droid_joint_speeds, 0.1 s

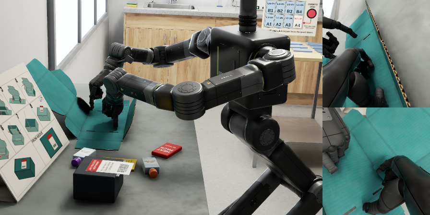R joints 31 66 -25 116 66 -64 28, 461 -292 887, -2 20 -98, 98 20 2, 51, tips 15 2 124, 15 92 125, 6 44 75, -10 40 66, -21 39 59. L joints 78 3 -82 70 96 -63 -49, 455 -148 849, 8 -2 -100, 31 95 1, 30, tips 16 -16 107, 16 -78 107, 6 -44 75, -10 -40 66, -21 -39 60. Torso joints 253. Base. Camera 1033 1540 1490, -39 -87 -30, -92 40 4

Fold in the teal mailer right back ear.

[-0.89, 1.02, 0.47, 0.13, 0.82, 0.89, -0.43, 0.47, 0.000, 0.000, 0.000, 0.000, 0.000, 0.000, 0.000, 0.000, 0.000, 0.000, 0.000, 0.000, 0.000, 0.000, 0.000, 0.00, 0.00, 0.00, -0.01, 0.00, 0.00, -0.01, 0.63, 0.000, 0.000, 0.000, 0.000, 0.000, 0.000, 0.000, 0.000, 0.000, 0.000, 0.000, 0.000, 0.000, 0.000, 0.000, 0.000, 0.000, 0.000, 0.00]
